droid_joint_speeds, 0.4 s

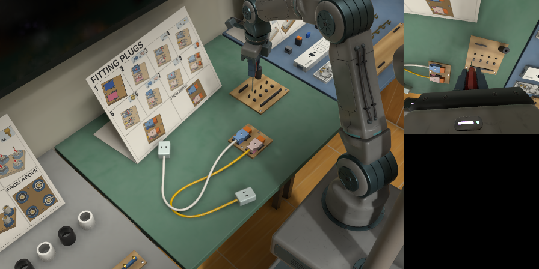R joints 17 22 -2 103 1 55 -34, 521 -158 908, 0 0 -100, 25 -97 0, 20. Torso joints 412. Base. Camera -127 784 1932, 44 -48 -76, -75 -66 -2

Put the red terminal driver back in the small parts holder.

[-0.10, 0.27, -0.42, -0.46, 0.23, 0.22, 1.54, 0.87, 0.000, 0.000, 0.000, 0.000]
